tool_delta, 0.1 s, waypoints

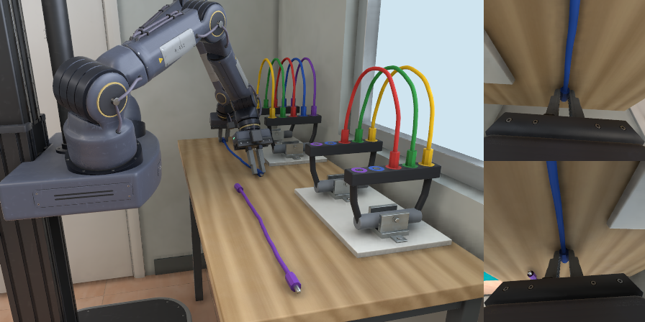R 45 361 1074, 18 87 -46, 93 0 36, 15. L -79 361 1478, -10 87 49, -98 -1 -19, 15. Base. Camera 376, 0 30 96, 100 1 0

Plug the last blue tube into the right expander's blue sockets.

R494501491501500500485 L495499490501501499485 B500501500
